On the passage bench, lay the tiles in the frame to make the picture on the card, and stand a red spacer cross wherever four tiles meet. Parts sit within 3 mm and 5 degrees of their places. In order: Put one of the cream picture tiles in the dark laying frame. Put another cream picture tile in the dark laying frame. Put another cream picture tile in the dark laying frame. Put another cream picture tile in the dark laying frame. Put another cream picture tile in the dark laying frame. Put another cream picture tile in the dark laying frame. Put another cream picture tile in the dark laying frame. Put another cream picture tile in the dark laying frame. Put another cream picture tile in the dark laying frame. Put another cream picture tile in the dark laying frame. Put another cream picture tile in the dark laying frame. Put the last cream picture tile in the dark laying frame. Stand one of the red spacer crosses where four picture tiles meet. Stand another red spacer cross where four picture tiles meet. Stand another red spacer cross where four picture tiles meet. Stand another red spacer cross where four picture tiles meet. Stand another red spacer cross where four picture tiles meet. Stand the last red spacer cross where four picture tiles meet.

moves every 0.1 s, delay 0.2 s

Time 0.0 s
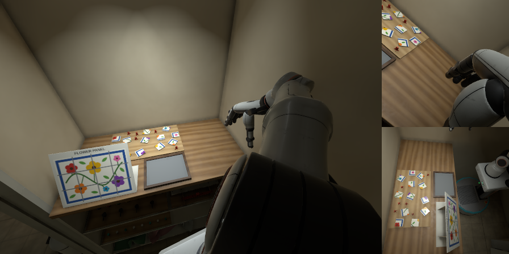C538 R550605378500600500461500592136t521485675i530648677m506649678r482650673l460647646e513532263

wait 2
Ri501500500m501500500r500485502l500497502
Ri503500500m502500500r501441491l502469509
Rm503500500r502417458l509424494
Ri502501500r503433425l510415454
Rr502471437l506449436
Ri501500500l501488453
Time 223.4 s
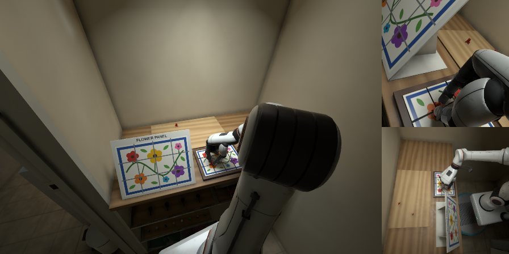C538 R524649372487598485417498556000t521552676i523578678m509564589r485561580l469559572e526533287

R501500499
hold
R501501499
R500501500
R500500501
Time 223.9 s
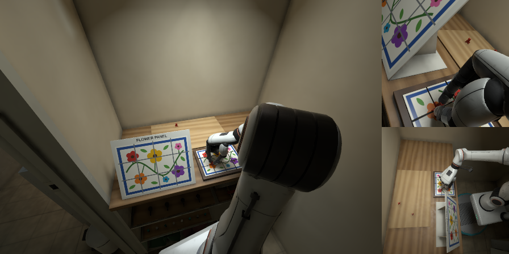C538 R524649372487598485417498556000t521552676i523578678m509564589r485561580l469559572e526533287

R501500501
R501500501
hold
R500499500
hold
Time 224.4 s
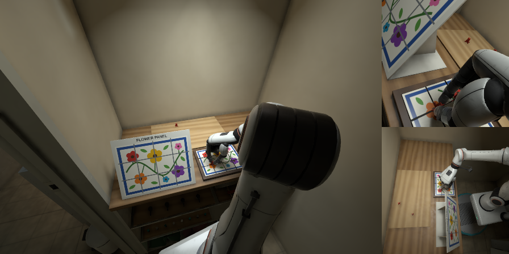C538 R524649373487598485417498556000t521552676i523578678m509564589r485561580l469559572e527533288

hold
hold
R499499499
R499500499
R500501499
hold
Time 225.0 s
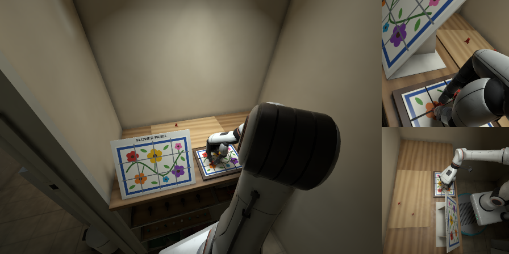C538 R524648372487598485417498556000t521552676i523578678m509564589r485561580l469559572e527533287

hold
hold
hold
R500501500
Rt502511497
hold
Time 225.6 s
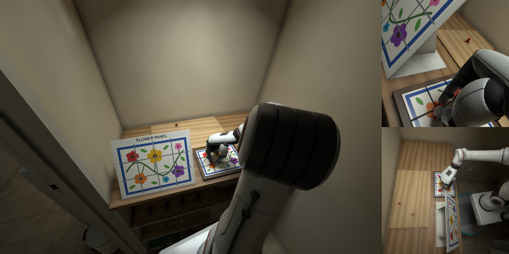C538 R524649373487598485417498556000t521553676i523579678m509564589r485561580l469559572e527533288

hold
R500499500
R500497499
R500497498501500501500
R501499498502500503500
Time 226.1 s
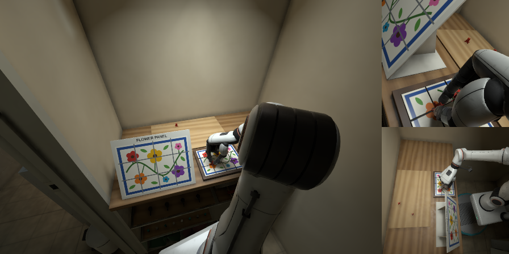C538 R524648372487598485417498556000t522552676i523578678m509564589r485561580l469559572e527533287

hold
hold
hold
R499500500499499499500
R499501500499498498500
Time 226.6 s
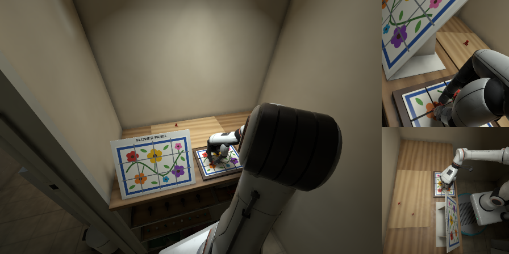C538 R525648372485598487418495556000t522552676i523578678m509564589r485561580l469559572e527533287

R499501500
R499501500
hold
hold
R500500501
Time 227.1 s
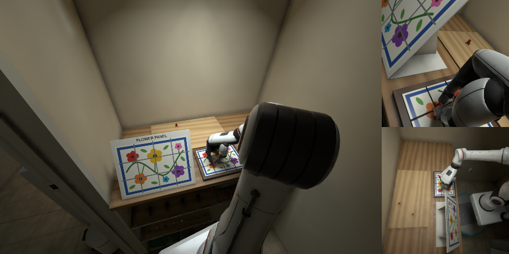C538 R524649372487598486416497555000t522552676i523578678m509564589r485561580l469559572e527533288

hold
hold
R499499500
hold
hold
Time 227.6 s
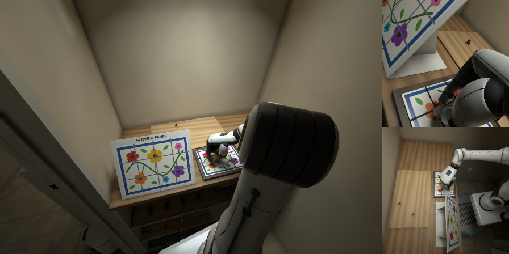C538 R524649373487598486417497555000t522552676i523578678m509564589r485561580l469559572e527533288

R500499499
hold
R500500499
hold
hold
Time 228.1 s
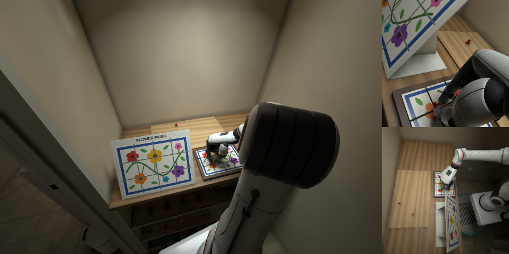C538 R524649373487598486417497555000t522552676i523578678m509564589r485561580l469559572e527533288

R500499499
R500497499501500499500
R499497497505500496500
R497498495509500493500
R496499494512500492500
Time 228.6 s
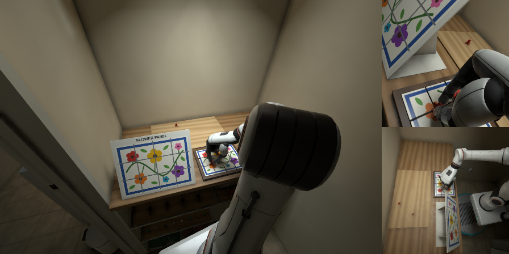C538 R524648372489599489416497555000t522552676i523578678m509564589r485561580l469559572e526533285

R497499494513500492500
R497499493513500492500
R497499494512500493500
R498500496507500495500
hold
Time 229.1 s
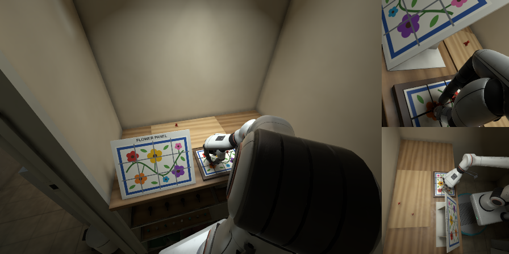C538 R523648371504599512416497554000t522552676i523578678m509564589r485561580l469559572e518532268

hold
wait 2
R500499500
hold
R499499501
hold
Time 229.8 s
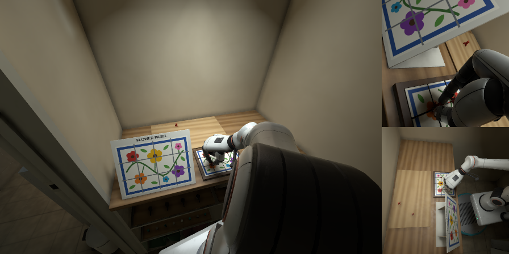C538 R523648370506599513416498554000t522552676i523578678m509564589r485561580l469559572e517532266

hold
hold
R501500499502500501500
R501501499504500502500
R500502499
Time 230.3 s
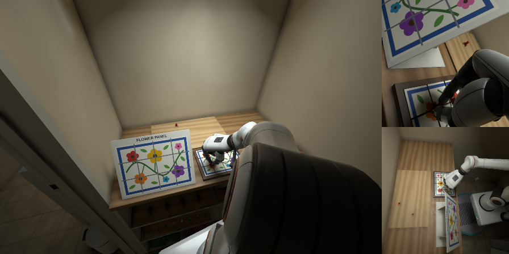C538 R523648371505599514416496554000t522552676i523578678m509564589r485561580l469559572e517532266

hold
R500501499
hold
hold
R500499499
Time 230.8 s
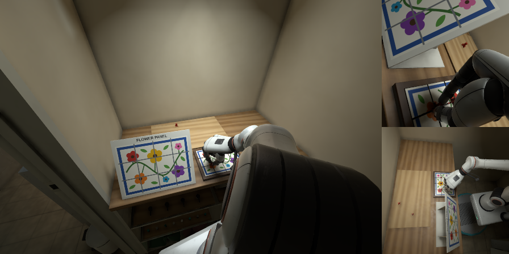C538 R523649370504599517416494554000t522552676i523578678m509564589r485561580l469559572e517532266

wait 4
R500499500
hold
R500500500
R500501500
R500501500
hold
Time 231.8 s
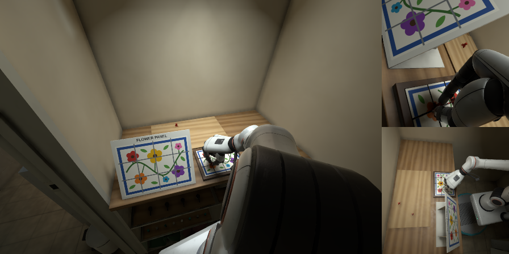C538 R523648370504599517416494554000t522552676i523578678m509564589r485561580l469559572e517532265

hold
R500498500
R501497500499500500500
R502497502495500503500
R502499504490500506500
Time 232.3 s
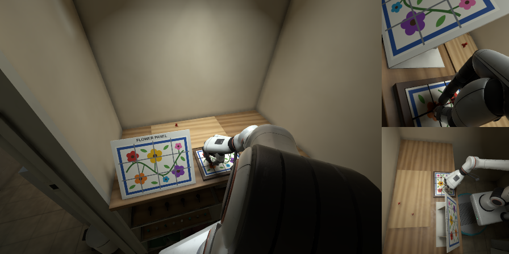C538 R523648370504599516416494554000t522552676i523578678m509564589r485561580l469559572e517532265

R503500506487500507500
R503500506487500507500
R503500506487501507500
R502500505488501507500
R501500503493500504500
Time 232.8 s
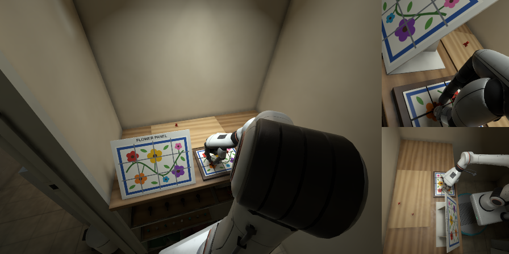C538 R524648372493600496417496555000t522552676i523578678m509564589r485561580l469559572e524532281

hold
hold
hold
R500500500496500498500
R499500501492500496500
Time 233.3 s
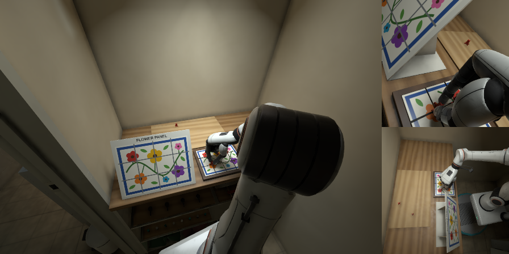C538 R524648372488598488417497556000t522552676i523578678m509564589r485561580l469559572e526533286

R499501502491500495500
R500501502491500496500
R500501500494500498500
R499501500
R499501499
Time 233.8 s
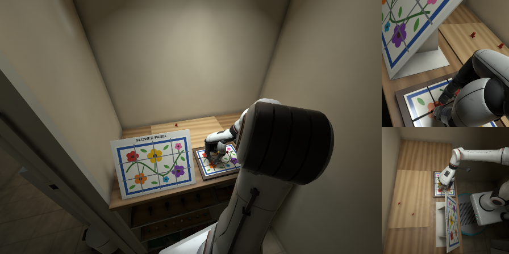C538 R524648372494596474417510555000t522552676i523578678m509564589r485561580l469559572e527534291

R500501499
hold
hold
hold
R500500500
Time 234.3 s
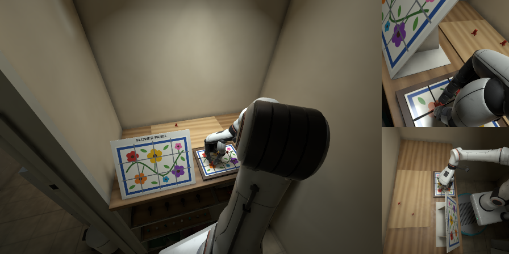C538 R524649372494596473417511555000t522552676i523578678m509564589r485561580l469559572e527534291

R500501500
hold
hold
R500498499
R500496499501500499500
R498496498505499496500
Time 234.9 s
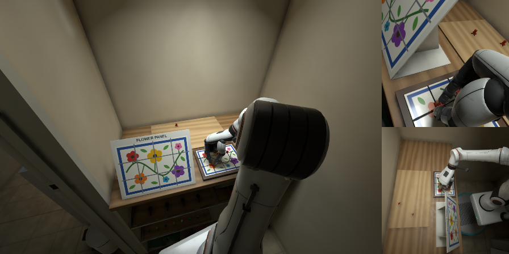C538 R524649372494596473417511555000t522552676i523578678m509564589r485561580l469559572e527534291

R496498497510497493500
R496499496513497491500
R496499496512497492500
R497499497507498495500
hold
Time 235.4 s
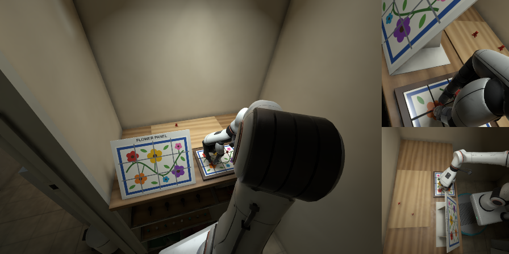C538 R523648372506599488417512554000t522552676i523578678m509564589r485561580l469559572e522532278

hold
hold
R500500501500500499500
R499500501500500498500
R499501501500500498500
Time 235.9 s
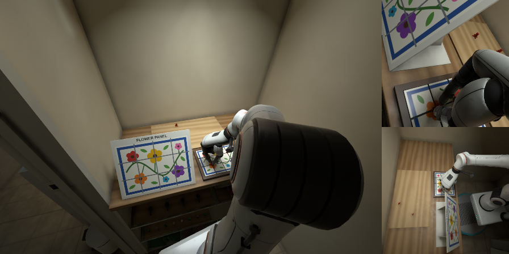C538 R523648372509599492416512554000t522552676i523578678m509564589r485561580l469559572e521532277

hold
R500501499
R500501499
hold
R500501500
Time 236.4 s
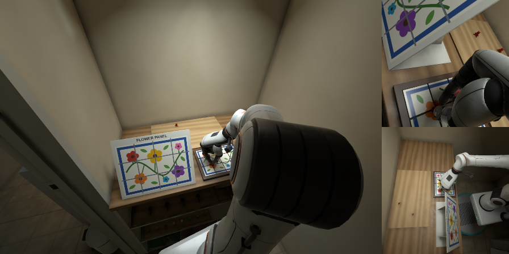C538 R523649372511599491417514553000t522552676i523578678m509564589r485561580l469559572e521532277

hold
hold
R500499500
R500498500
R500499500498501500500
R500499500497501500500
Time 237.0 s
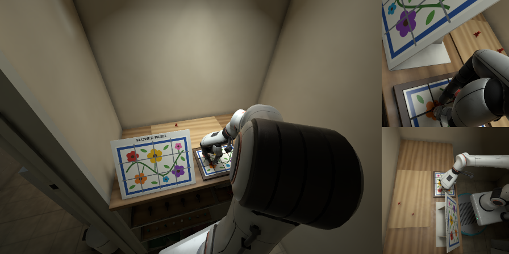C538 R523649372511599492417514554000t522552676i523578678m509564589r485561580l469559572e521532277

R500500500
R500501499499500500500
R500501499
R499500500t500511497i502487496
R499500501
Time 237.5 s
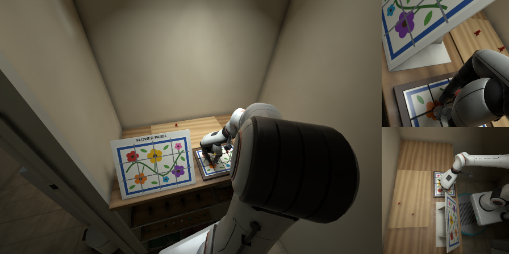C538 R523649372511599488417516554000t522552676i523578678m509564589r485561580l469559572e521532278

R499500501
R499500500
hold
R499499499
R500499500
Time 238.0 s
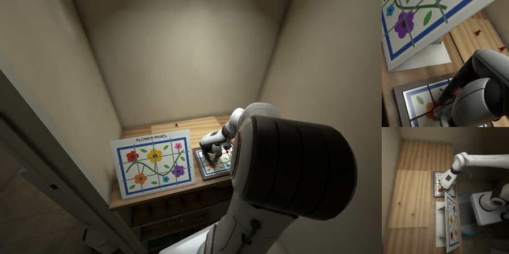C538 R522649372511599488417516554000t521551677i523577678m509564589r485561580l469559572e521532278

hold
hold
R500500499
R500501499
Rt501513496i502488495
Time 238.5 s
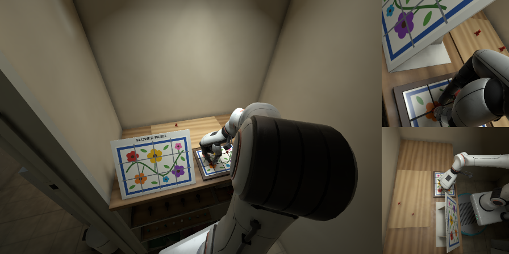C538 R522649372511599488417516554000t521551677i523577678m509564589r485561580l469559572e521532278

hold
hold
hold
R501499499501501500500
R501499499502502501500
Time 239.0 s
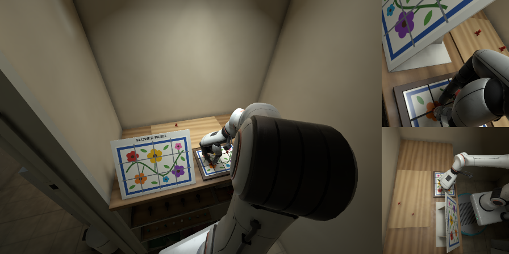C538 R522649372511599488417516554000t521552676i523578678m509564589r485561580l469559572e521532278

hold
R500500500500501500500
R500501500
R500501500
R500501500
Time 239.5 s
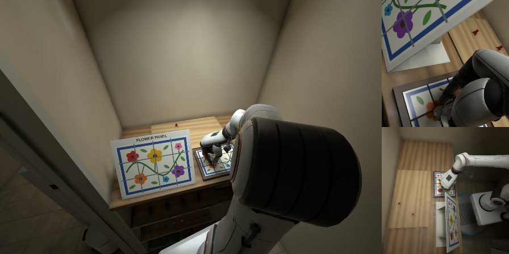C538 R522649372510599489418515556000t521552676i523578678m509564589r485561580l469559572e521532277

R500502500
hold
hold
R500499498502499499500
R500498498504499498500
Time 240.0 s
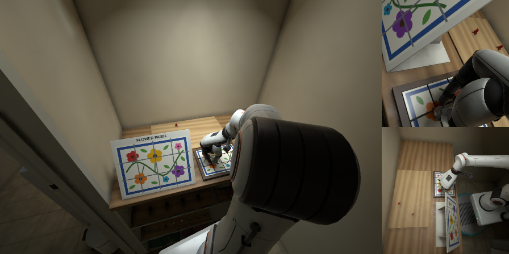C538 R522649373510599489418515556000t521552676i523578678m509564589r485561580l469559572e521532278

R500498499504500498500
R499500499
R500501500
R500501500
R500501500
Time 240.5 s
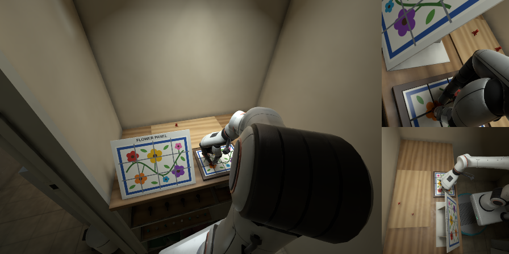C538 R522649372513599494418514556000t521552676i523578678m509564589r485561580l469559572e520532274

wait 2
R500500500
hold
Rt502512496i502489496
hold
R501500499501499503500
R502501498502499505500
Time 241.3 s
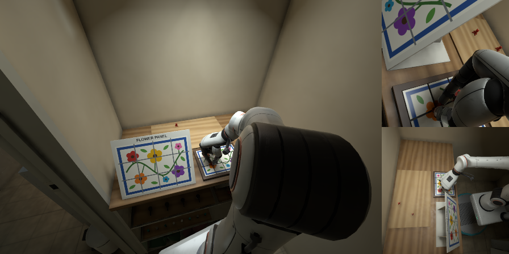C538 R522650372513599494418514556000t521552676i523578678m509564589r485561580l469559572e520532275

R503501498503499506500
R503501498504500506500
R503501498503500506500
R503501498503500505500
R502502499502500504500
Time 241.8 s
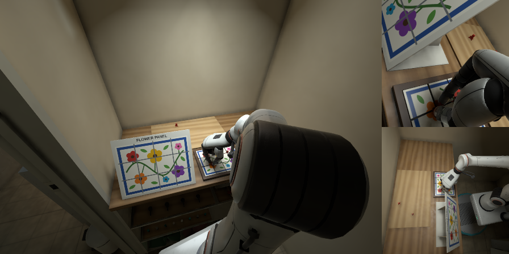C538 R523650372503600499417503556000t521552676i523578678m509564589r485561580l469559572e521532276

R501502499501500502500
hold
hold
R500499500500500500500t501509498i501491497
Rt500503499i500497499
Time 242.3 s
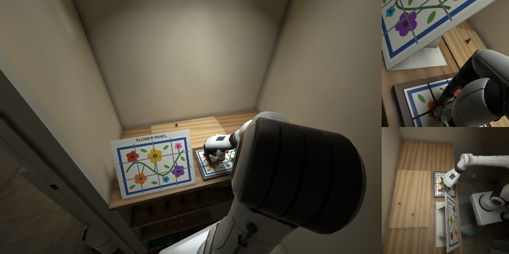C538 R523651372498600502417497556000t521552676i523578678m509564589r485561580l469559572e521532276

Rt500499500i500501500
Rt500499500i500501500
Rt500499500i500502500
Rt500498500i500502500
Rt501497500i500504500
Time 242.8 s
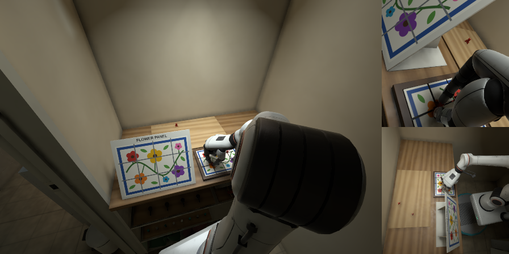C538 R523651372498600502417497556001t521550677i523580678m509564589r485561580l469559572e521532276

Rm500500501r500500501l500500501
Rt500499500i499504500m500501505r501497504l500500504
Rm500498509r500497508l501497507
Rm500495508r500499506l502495506
Rm499498508r500499503l501498506
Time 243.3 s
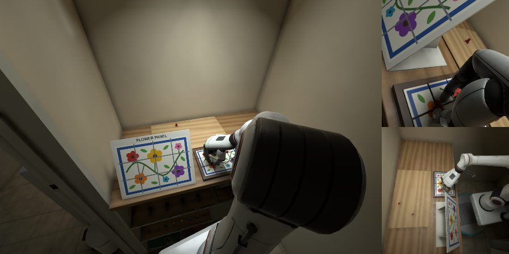C538 R523651372498600502417497556006t521547677i522585678m510564595r486558584l469558577e521532276

Rm499500507r500500503l501499504
Rm499502505
Rm500501503r500500503l501500502
Rr500500503l500500502
R500496499r500500503
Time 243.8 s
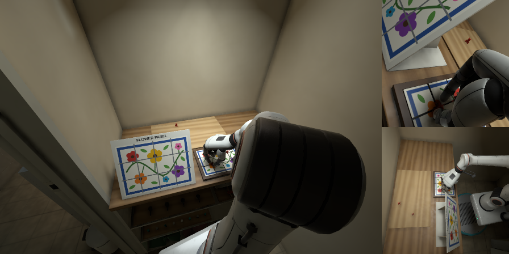C538 R523651372498600502417497556005t521547677i522585678m509562605r486557591l470555584e521532276

R500491499r500500503
R500487500l501500500
R500486501
R497484508500501500500
R492483517500502500500
R485486530500503500500
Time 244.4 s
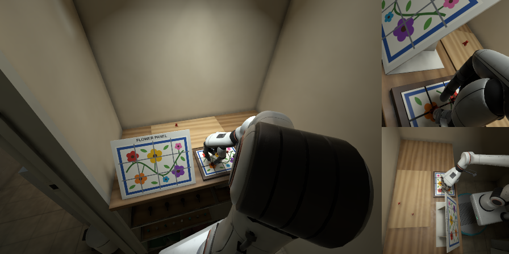C538 R523645372498600502417497556005t521547677i522585678m509562605r486557594l470555585e520532274

R478488542500504500500
R470492547500505500500
R464493548500505500500
R460495546501505500500
R457497545502506500500
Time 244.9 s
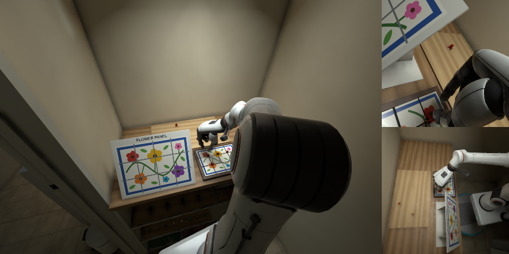C538 R512639392499600500421499562005t521547677i522585678m509562605r486557594l470555585e522533286

R453499541502506501500
R451500537502505501500
R448501534503505500500
R446503531503506500500
R446505525502506501500
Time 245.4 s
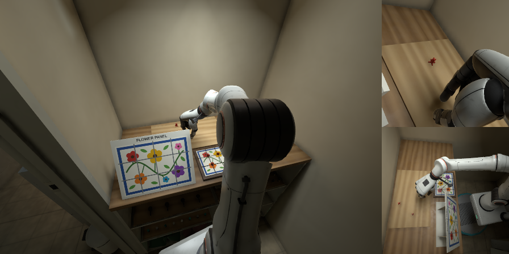C538 R487638415500600499428501569005t521547677i522585678m509562605r486557594l470555585e518537302

R445508521502505501500
R453511515502505501500
R464513509502504501500
R478512503502503501500
R488511501
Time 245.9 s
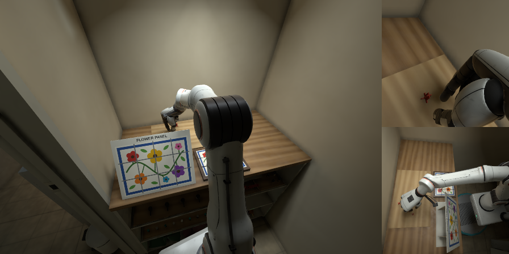C538 R460643427501600498435502576005t521547677i522585678m509562605r486557594l470555585e509542313

R497507500
hold
R501499499
hold
hold
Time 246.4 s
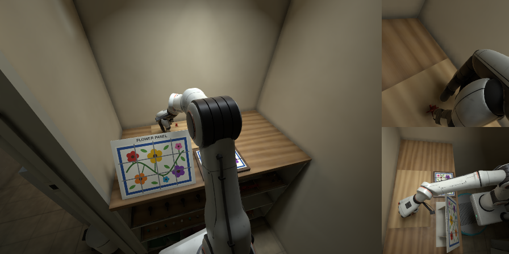C538 R455647428500600500436500577005t521547677i522585678m509562605r486557594l470555585e508543314

hold
R501499499
R502498499
hold
R501499499
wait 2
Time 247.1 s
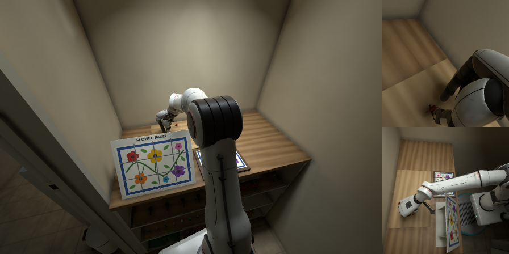C538 R455647428500600500436500577005t521547677i522585678m509562605r486557594l470555585e508543314

R500502499
R500505499
R500507499
R501507499
R501507499
R501507499
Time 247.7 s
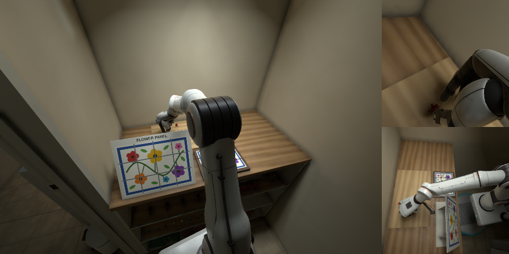C538 R455650428500600500436500577005t521547677i522585678m509562605r486557594l470555585e508543315

R500505500
R500502500
hold
Rt500503500i500498500
Rt500505500i500496500
Rt500505500i500496500
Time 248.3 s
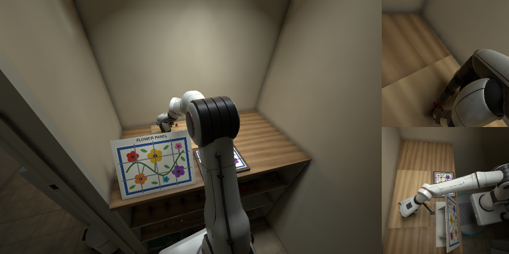C538 R455653428500600500436500577005t521547677i522585678m509562605r486557594l470555585e507544316

Rt500505500i500496500
Rt500504500i501495500
Rt500502499i500498499
R501500499t501505498i501494498m500500497r500500497l500501497
Rt501507497i501493497m500499495r500500496l501500496
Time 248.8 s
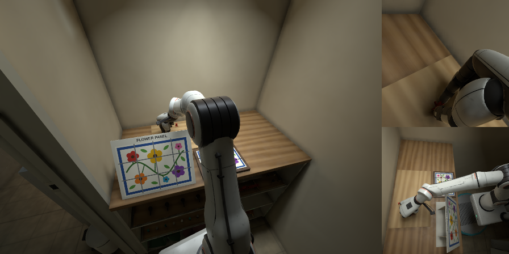C538 R455652428500600500436500577000t521553677i523581679m509562605r486557594l470555585e507544316

Rt501508498m500500495r500500496l501501496
Rm500500495r500500496l501501496
Rm500500496r500500496l501501496
Rm500500496r500501496
Ri501493498m500500496r500501496l500501497
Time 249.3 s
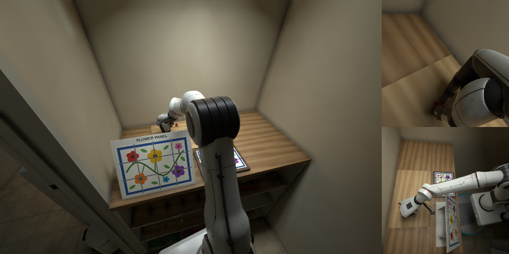C538 R455653428500600500436500577000t522553676i523580678m509562599r486557588l470557579e507544316

R500498499t500508498i501492498m500500496r499501496l500501497
R500492499t501511496i502489496m500500496r499501496l500501497
R501486499i502488496m500500496l500501497
R506481496t501512496i502488496m500501496r500502498l500501498
R513479491500498500500r500502498
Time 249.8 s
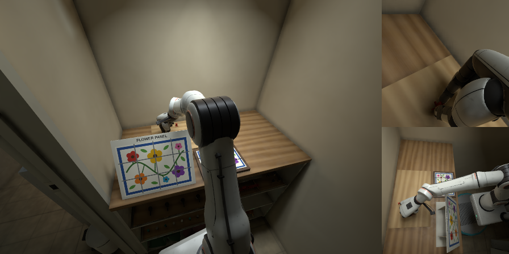C538 R455651428500600500436500577000t521554676i523580678m509562593r486558582l470558574e508543315

R525480484501497501500m500501498
R537482477501496501500r499502499
R545486471501496502500
R549490469501495502500
R552493467500495502500
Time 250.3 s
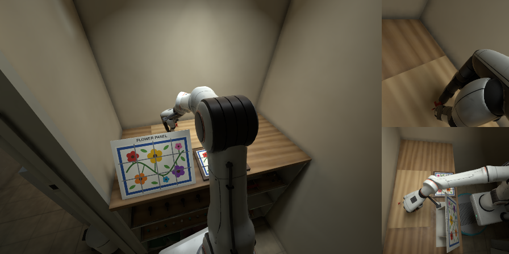C538 R467641420499600502433497574000t521554676i523580678m509564589r486561580l469559572e515537302

R551496467500495501500
R552498467501494501500
R551499467500494502500
R552500467500495502500
R552502467500495502500
